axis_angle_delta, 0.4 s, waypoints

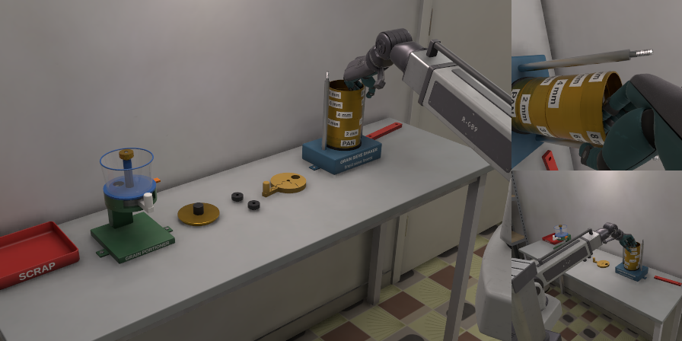R 597 -387 213, 0 -58 -81, 100 2 -2, 20, tips 15 30 122, 21 65 123, 4 65 123, -12 66 119, -28 73 108. Camera -3 1144 765, 47 -77 -44, -85 -52 0

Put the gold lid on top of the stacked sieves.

position: 0.0 0.0 0.9; gripper: 2.4; thumb: 0.0 -0.3 0.0; index: 0.0 0.2 0.0; middle: 0.0 0.3 0.0; ring: 0.0 0.2 0.0; little: 0.0 -0.1 0.0
